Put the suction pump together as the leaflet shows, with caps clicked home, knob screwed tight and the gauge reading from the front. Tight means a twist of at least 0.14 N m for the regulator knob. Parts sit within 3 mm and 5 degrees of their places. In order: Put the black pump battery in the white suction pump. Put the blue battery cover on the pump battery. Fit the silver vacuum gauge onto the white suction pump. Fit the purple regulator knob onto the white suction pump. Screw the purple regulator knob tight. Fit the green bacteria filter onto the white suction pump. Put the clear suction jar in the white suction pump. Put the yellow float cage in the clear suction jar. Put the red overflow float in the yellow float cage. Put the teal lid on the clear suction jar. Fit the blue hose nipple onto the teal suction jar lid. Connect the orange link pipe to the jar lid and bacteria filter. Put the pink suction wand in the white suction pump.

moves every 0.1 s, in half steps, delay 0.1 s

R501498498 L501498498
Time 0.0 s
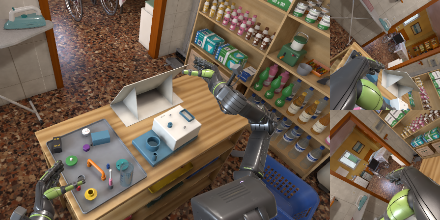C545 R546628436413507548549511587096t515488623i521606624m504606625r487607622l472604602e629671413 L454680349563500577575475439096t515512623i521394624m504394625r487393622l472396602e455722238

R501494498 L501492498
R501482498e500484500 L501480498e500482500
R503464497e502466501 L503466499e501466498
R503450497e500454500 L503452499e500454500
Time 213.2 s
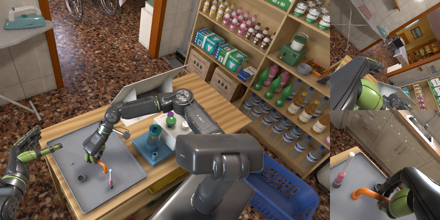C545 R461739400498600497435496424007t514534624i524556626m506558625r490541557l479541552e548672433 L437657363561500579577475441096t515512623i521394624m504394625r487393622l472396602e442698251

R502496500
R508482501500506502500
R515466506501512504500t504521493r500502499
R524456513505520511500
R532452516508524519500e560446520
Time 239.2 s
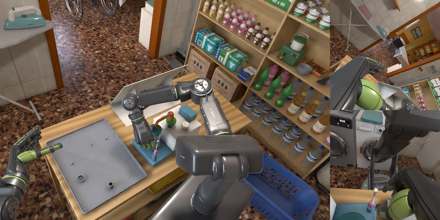C545 R522724416537592511529500404016t515525625i515569626m506544570r490541562l479539558e564660438 L437657363561500579577475441096t515512623i521394624m504394625r487393622l472396602e441699251

Rm500500502r500500502
Rt500498500i500502500m500500502r500500502
R502488498501500506500t500486500i500514500r500500502e506490501
R504474499502498514500t500479500i500520500e522476501
R506460501503498521500m500500501
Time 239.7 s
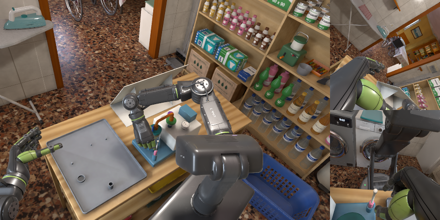C545 R521723416534593512529501404026t515518625i515576626m506544574r490541565l479539559e565659438 L437657363561500579577475441096t515512623i521394624m504394625r487393622l472396602e441699251

R508454499505498525500
R508450499504498529500
R506454499504498531500
R506458499504498529500
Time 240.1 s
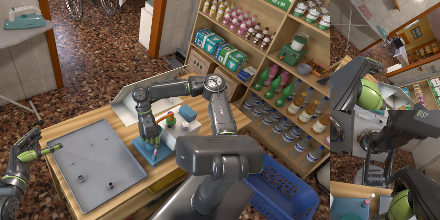C545 R522714416515598515530510405047t515504625i515589626m506544574r490541566l479539559e575653439 L437657363561500579577475441096t515512623i521394624m504394625r487393622l472396602e441699251

R506458499504498529500
R506460499504498529500
R506464499504498529500e549492496
R506466497504498529500e549494494
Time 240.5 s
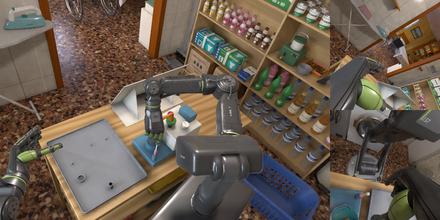C545 R522705416493598519528520406047t515504624i515589626m506544574r490541566l479539559e587652439 L437657363561500579577475441096t515512623i521394624m504394625r487393622l472396602e441699251

R506466497504498527500e547498494
R506462499504498519500
R502454500501498508500
R500466500
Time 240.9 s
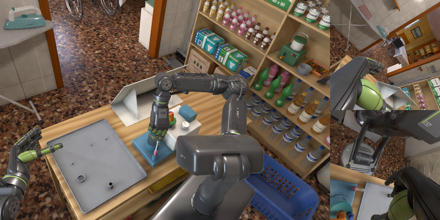C545 R522697416477595521525527407047t515504624i515589626m506544574r490541566l479539559e596651438 L437657363561500579577475441096t515512623i521394624m504394625r487393622l472396602e441699251

R500484498
hold
hold
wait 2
R481492489496506501500t500492500i500509500
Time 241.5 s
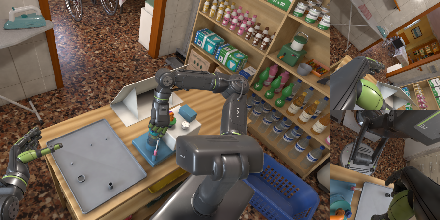C545 R522694416477595521526527407047t515504624i515589626m506544574r490541566l479539559e596650437 L437657363561500579577475441096t515512623i521394624m504394625r487393622l472396602e441699251

R459486476493512505500t500488500i500513500
R440482466491518507500e458482500
R431478461489522509500e452478498
R425474458489522509500e448480497
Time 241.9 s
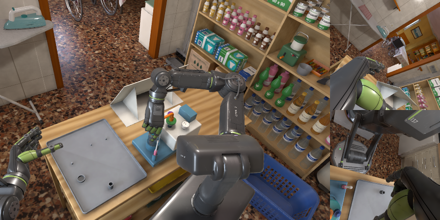C545 R514692412476595519518523404064t515493624i515601625m506544574r490541566l479539559e591648438 L437657363561500579577475441096t515512623i521394624m504394625r487393622l472396602e441699251

R427476458487522510500e448486495
R427476458487522510500e450490495
R429476460489522511500e450488493
R440480466491518509500e459488492
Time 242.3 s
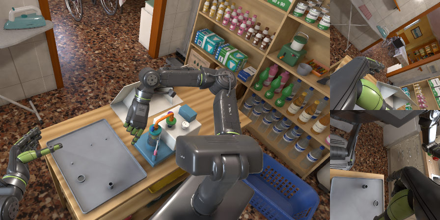C545 R498687403473595514500515401065t515492624i515602625m506544574r490541566l479539559e580644437 L437657363561500579577475441096t515512623i521394624m504394625r487393622l472396602e441699251

R457484474491514507500e471492494
R480490485
R495494495
R502500500500500502500
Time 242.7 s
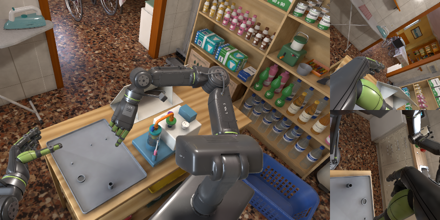C545 R487684397470595511490509401065t515492624i515602625m506544574r490541566l479539559e573642435 L436657363561500579577475441096t515512623i521394624m504394625r487393622l472396602e441698251

hold
R504498501
hold
hold
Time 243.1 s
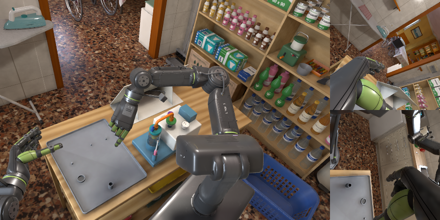C545 R487684397470595511489509401065t515492624i515602625m506544574r490541566l479539559e573642435 L437657363561500579577475441096t515512623i521394624m504394625r487393622l472396602e441699251

hold
hold
hold
hold
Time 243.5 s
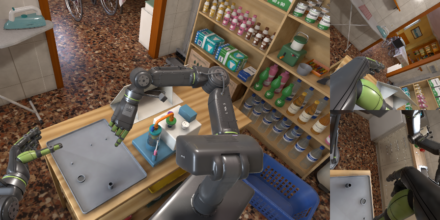C545 R487684397470595511489509401065t515492624i515602625m506544574r490541566l479539559e573642435 L437657363561500579577475441096t515512623i521394624m504394625r487393622l472396602e441699251

hold
hold
hold
hold
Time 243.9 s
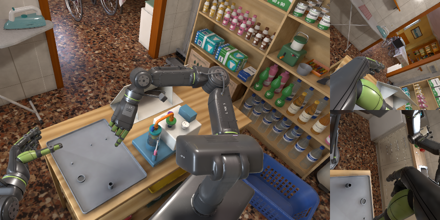C545 R487684397470595511489509401065t515492624i515602625m506544574r490541566l479539559e573642435 L437657363561500579577475441096t515512623i521394624m504394625r487393622l472396602e441699251

done
